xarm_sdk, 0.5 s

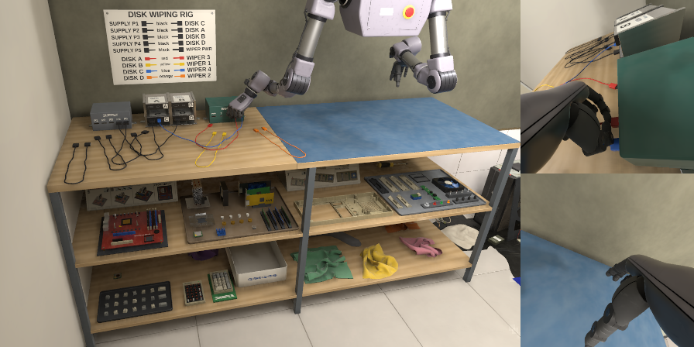R 319 -321 187, 0 0 -100, 94 -34 0, 96, tips 15 -12 123, 26 105 124, 5 106 125, -16 106 122, -40 102 103. L 346 495 29, 22 6 -97, 39 -92 3, 0, tips 15 -40 108, 21 -51 110, 5 -45 63, -12 -43 56, -28 -40 51. Base. Camera -1479 865 736, 85 -24 -47, -25 -97 3
right.set_servo_cartesian([319.4, -320.8, 187.1, 179.9, -0.1, 70.2])
right.set_gripper_position(850)
right.move_thumb(15.0, -12.0, 123.1)
right.move_index(25.9, 105.4, 124.4)
right.move_middle(5.0, 106.3, 125.3)
right.move_ring(-16.1, 106.2, 121.7)
right.move_little(-39.7, 102.0, 103.2)
left.set_servo_cartesian([346.1, 494.7, 28.6, 178.1, -12.9, 23.3])
left.set_gripper_position(0)
left.move_thumb(15.0, -40.0, 108.2)
left.move_index(21.1, -50.5, 110.2)
left.move_middle(5.0, -44.5, 63.1)
left.move_ring(-11.8, -43.0, 56.1)
left.move_little(-27.7, -39.8, 51.2)
base.move(0.0, 0.0, 0.0)

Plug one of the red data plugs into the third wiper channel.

right.set_servo_cartesian([320.5, -320.8, 187.5, 179.8, -0.1, 70.2])
left.set_servo_cartesian([341.6, 495.5, 27.6, 178.2, -13.1, 23.3])
left.move_thumb(16.9, -44.2, 105.3)
left.move_index(21.1, -45.7, 106.1)
left.move_middle(5.0, -44.6, 65.1)
left.move_ring(-11.8, -42.0, 58.1)
left.move_little(-27.7, -39.8, 52.2)
base.move(0.2, 0.0, 0.0)
